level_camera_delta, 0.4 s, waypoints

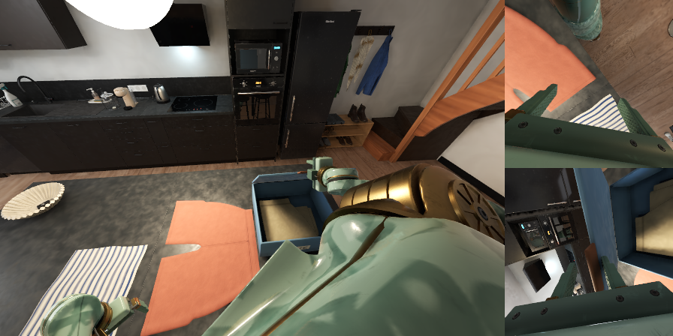R 228 445 489, -8 53 84, 6 85 -52, 45. L -379 678 53, 0 100 0, -71 0 -71, 110. Base. Head -45 42. Camera 903, 0 67 74, 100 0 0

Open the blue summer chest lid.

R494461559492500499499 L500500500 B500500500
